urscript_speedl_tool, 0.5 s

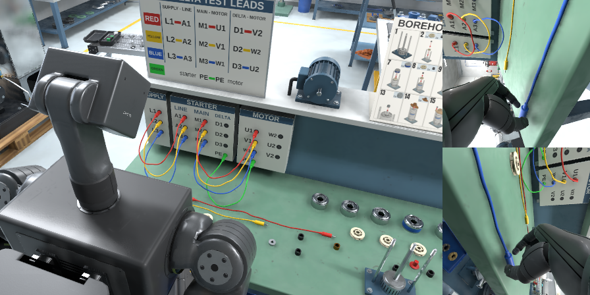R 57 873 584, 63 76 -17, 33 -7 94, 11, tips 12 23 104, 13 57 105, 5 36 62, -8 34 55, -17 32 50. L -369 872 740, -59 76 25, -36 3 -93, 11, tips 13 -23 105, 13 -56 106, 5 -37 62, -8 -34 56, -18 -33 50. Base. Camera 889, 1 61 79, 100 -2 0

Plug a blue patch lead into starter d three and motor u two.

speedl(in_tool([0.005, 0.000, 0.004, 0.00, 0.00, 0.00]), a=5) # right
rq_move(230) # right
set_thumb([0.000, 0.005, 0.002]) # right
set_index([0.000, -0.007, 0.000]) # right
set_middle([0.000, 0.000, 0.000]) # right
set_ring([0.000, 0.000, 0.000]) # right
set_little([0.000, 0.000, 0.000]) # right
speedl(in_tool([0.004, 0.002, 0.004, 0.00, 0.00, 0.00]), a=5) # left
rq_move(242) # left
set_thumb([0.001, -0.012, -0.001]) # left
set_index([0.001, 0.010, 0.000]) # left
set_middle([0.000, 0.000, 0.000]) # left
set_ring([0.000, 0.000, 0.000]) # left
set_little([0.000, 0.000, 0.000]) # left
set_base([0.000, 0.000, 0.000])
